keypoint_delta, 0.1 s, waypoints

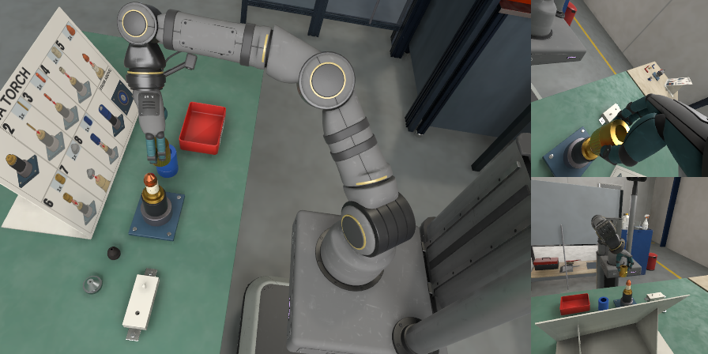R -128 593 458, 1 100 0, 10 0 -99, 33, tips 13 16 104, 18 61 105, 4 62 105. Base. Camera 815, 10 82 56, 99 -12 0

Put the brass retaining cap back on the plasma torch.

R480512474499500485498500513t501517496i499488497m500494498 B500500500
